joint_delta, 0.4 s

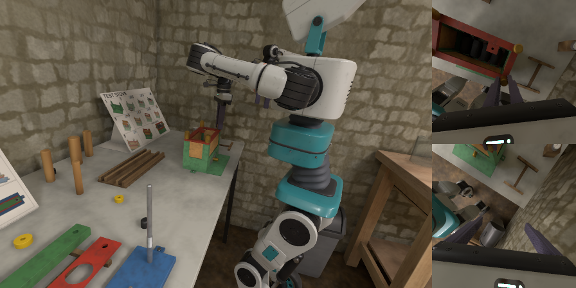R joints 130 66 -106 129 -65 97 19, 320 -265 271, 0 0 -100, 68 -73 0, 122. L joints 100 4 -99 83 -79 83 128, 436 -47 156, 0 0 -100, 76 -65 0, 21. Torso joints 374. Base. Camera -89 823 430, 49 -80 -34, -83 -55 10

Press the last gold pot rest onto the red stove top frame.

L500500500500500500500513 B500500500
